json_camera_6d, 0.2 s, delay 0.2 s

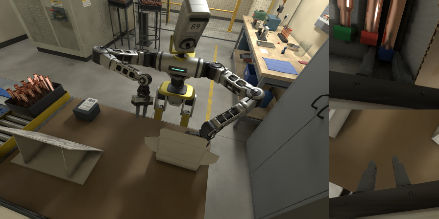R -136 38 877, -16 93 34, -81 7 -58, 30. L 176 230 902, -20 67 72, 29 -66 69, 31. Base. Camera 1630, 7 -71 -70
{"right": {"position": [-0.136, 0.038, 0.877], "rotation": [0.563, 0.367, -0.741, -0.811, 0.071, -0.581], "gripper": 0.030}, "left": {"position": [0.176, 0.230, 0.902], "rotation": [-0.935, -0.350, 0.063, 0.294, -0.659, 0.692], "gripper": 0.031}, "base": [0.000, 0.000, 0.000]}

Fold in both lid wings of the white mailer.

{"right": {"position": [-0.138, 0.060, 0.832], "rotation": [0.719, 0.375, -0.586, -0.689, 0.270, -0.673], "gripper": 0.034}, "left": {"position": [0.182, 0.206, 0.876], "rotation": [-0.935, -0.349, 0.063, 0.293, -0.659, 0.693], "gripper": 0.031}, "base": [0.000, 0.000, 0.000]}
